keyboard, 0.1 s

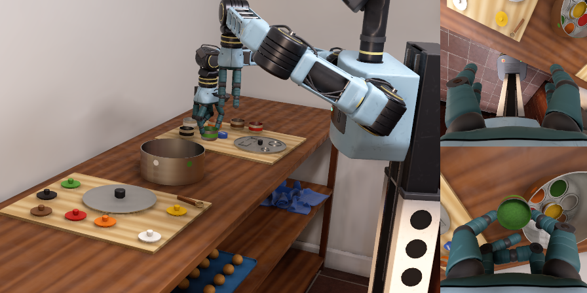R -6 614 2113, 1 100 0, -69 1 -72, 48, tips 19 -31 131, 19 33 132, -19 -20 84, -19 5 118. L 49 429 1775, 0 100 0, -1 0 100, 112, tips 19 66 131, 19 -66 131, -19 -66 131, -19 66 131. Base. Camera 1536, 2 30 95, 100 -6 0

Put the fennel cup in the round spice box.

R> a13 f2 s20 e2 x15
